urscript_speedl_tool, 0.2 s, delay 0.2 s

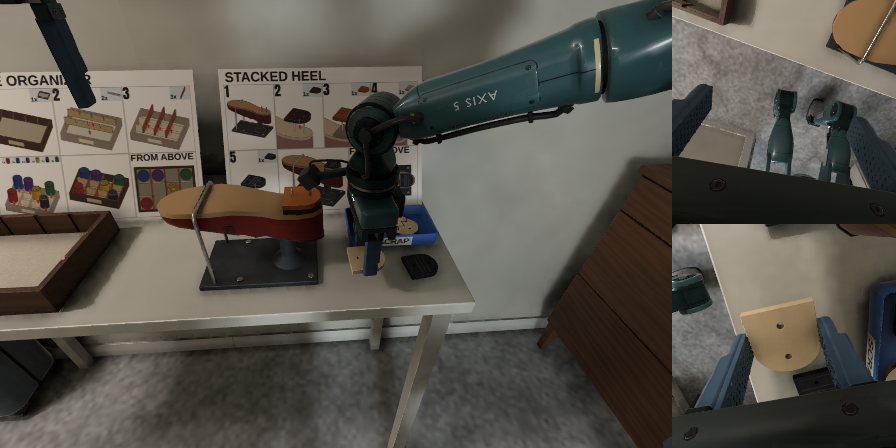R 47 340 367, -1 100 0, -14 0 99, 53. L -309 86 313, 0 100 0, 98 0 19, 110. Base. Camera 404, 0 61 79, 100 0 0

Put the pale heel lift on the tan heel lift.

speedl(in_tool([0.076, -0.054, -0.210, -0.01, -0.03, 0.02]), a=5) # right
rq_move(161) # right
speedl(in_tool([0.000, 0.000, 0.000, 0.00, 0.00, 0.00]), a=5) # left
rq_move(0) # left
set_base([0.000, 0.000, 0.00])
